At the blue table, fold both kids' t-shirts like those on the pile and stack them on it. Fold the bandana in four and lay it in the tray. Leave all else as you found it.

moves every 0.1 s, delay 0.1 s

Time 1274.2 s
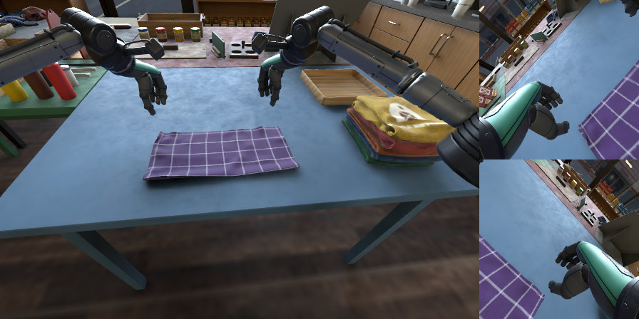C545 R521572385500600500464500593040t515519624i521574625m504575625r487575622l472577609e580537295 L444572373500600500485500401040t515480624i521426625m504426625r488425622l472423609e403534273 E494530

R502499491 L501499491 B509501500
R502500489 L502499489 B511501500
R501500487 L501500487 B513500500
R501501487 L501500486 B514500500
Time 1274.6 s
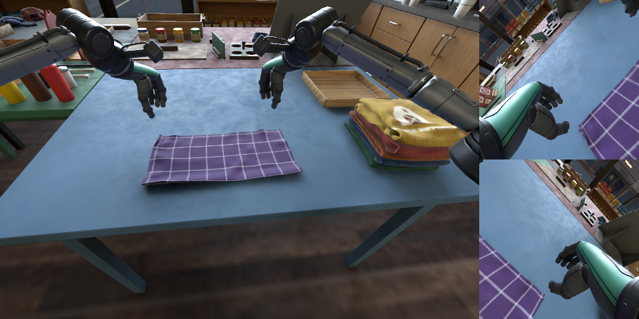C545 R522572381500600500464500593040t515519624i521574625m504575625r487575622l472577609e584537293 L445572369500600500485500401040t515480624i521426625m504426625r488425622l472423609e401535270 E494530

R503500486 L503499485 B515501500
R502499484 L503499485 B515501500
R502499483e513498493 L501500484e490497491 B516500500
R502500483e513497493 L502499483 B516500500
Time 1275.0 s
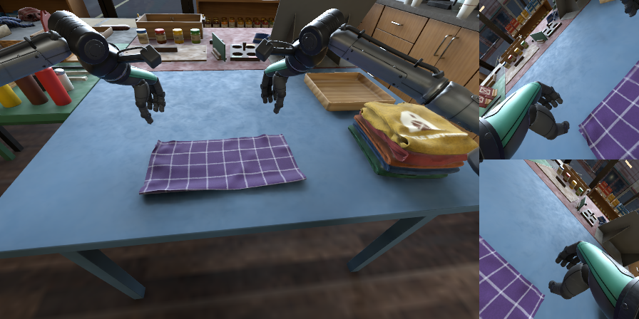C545 R522572374500600500464500593040t515519624i521574625m504575625r487575622l472577609e589538290 L446572362500600500485500401040t515480624i521426625m504426625r488425622l472423609e397535267 E494530

R503499484 L503498484 B517501500
R503501484 L502500484 B516501500
R501500485 L501500484 B516501500
R501500485 L502500485 B515501500
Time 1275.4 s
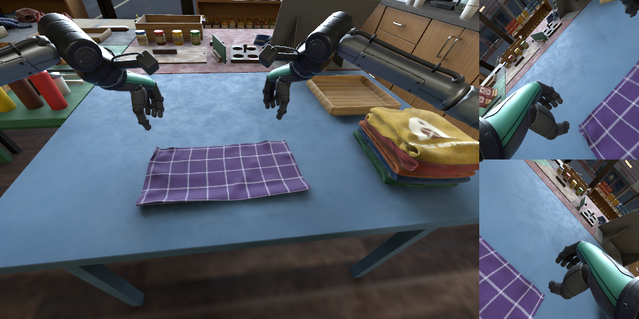C545 R524572367500600500464500593040t515519624i521574625m504575625r487575622l472577609e595538287 L446572355500600500485500401040t515480624i521426625m504426625r488425622l472423609e393534263 E494530

R502498486 L503499486 B514500500
R502499487 L502500487 B513500500
R503499488 L502499488 B512500500
R502500490 L501499490 B510501500
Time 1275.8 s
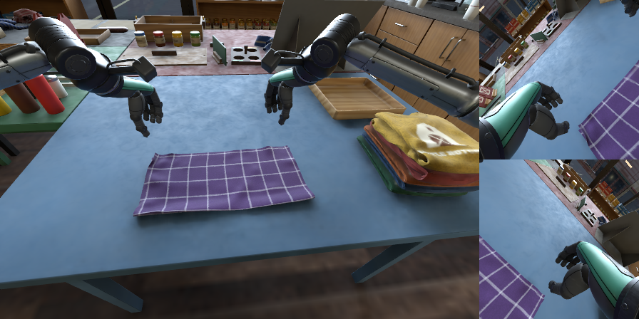C545 R524572362500600500464500593040t515519624i521574625m504575625r487575622l472577609e598538285 L447572350500600500485500401040t515480624i521426625m504426625r488425622l472423609e390535260 E494530

R501500492 L500499492 B508501500
R500499493 L501499493 B506500500
R500499495 L500499495 B504500500
hold
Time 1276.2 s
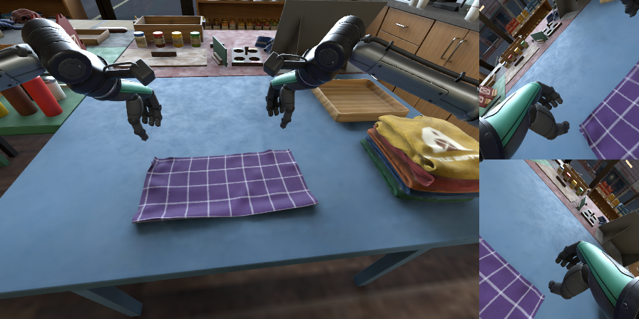C545 R525572359500600500464500593040t515519624i521574625m504575625r487575622l472577609e601538283 L448572347500600500485500401040t515480624i521426625m504426625r488425622l472423609e388535258 E494530

hold
hold
R495499499500497500500 L500499494501503500500t500501500i500499500
R490499498500494500500t500499500i500501500m500501500r500501500l500501500 L500499488501507500500t500502500m500499500r500499500l500499500
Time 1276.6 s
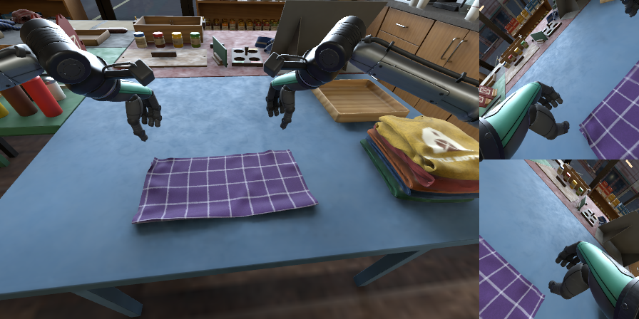C545 R525572359500600500463500593040t515519624i521574625m504575625r487575622l472577609e601538284 L448572346500600500485500401040t515480624i521426625m504426625r488425622l472423609e388535258 E494530

R484498496500491500500 L499500483501510500500i500499500
R480498495500489500500t500498500i500501500l500501500 L498500479501513500500i500498500m500498500r500498500l500498500
R476498495500487500500 L499500476501515499500i500499500
R474499494500485500500i500501500m500501500r500501500l500501500 L499499475501516499500t500502500i500498500m500498500l500498500
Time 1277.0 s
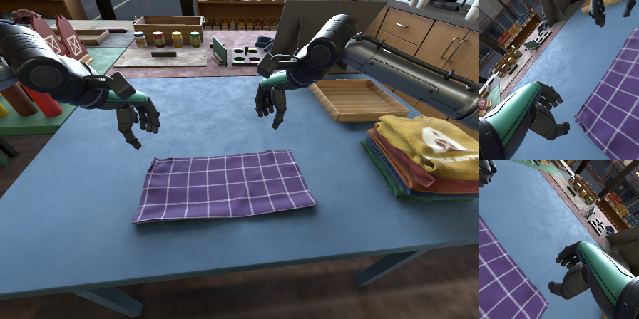C545 R516571357500600500448500586042t515518624i521575625m504576625r487576622l472578609e597539286 L448572337501600502466502406043t515482624i521424625m504424625r488423622l472422609e383535250 E494530

R472499493500484500500 L499499474501517499500i500499500r500499500
R470498493500484500500t500499500i500501500m500501500r500501500l500502500 L499500474501518499500
R469498492500484500500i500501500 L500500475501518499500
R469498492500483500500e483499509 L500500477501517499500
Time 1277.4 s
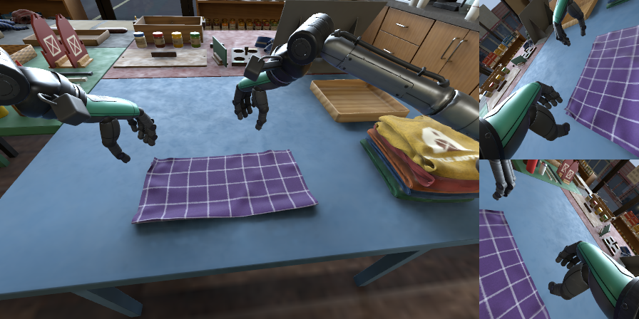C545 R505571354500600500432500573044t515517624i521576625m504576625r487577622l472579610e592540289 L447572328502600504446504416046t514484624i521423625m504423625r488422622l472420609e379536243 E494530

R470499492500484500500e482498509 L501501478501516499500
R470499492501485500500 L502501479501517498500
R470501491500485501500 L502503479500518498500
R470501490500485501500 L502506480500518499500
